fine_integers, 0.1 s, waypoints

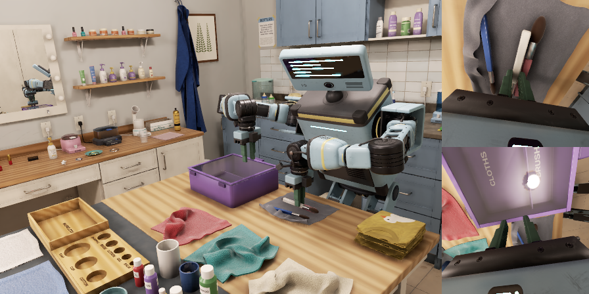R 463 -179 179, -1 -1 -100, -100 0 1, 33. L 417 43 32, 1 0 -100, -100 2 -1, 14. Base. Camera 1397 817 619, -60 -75 -27, -77 64 -7
46337,-17924,17885,22193,-22129,-6,3304,41708,4287,3153,-21968,22415,-88,1363,0,0,0

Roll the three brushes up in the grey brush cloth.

46340,-17873,17839,22158,-22230,-79,3304,41702,4286,3048,-22125,22243,-63,977,1,-20,1
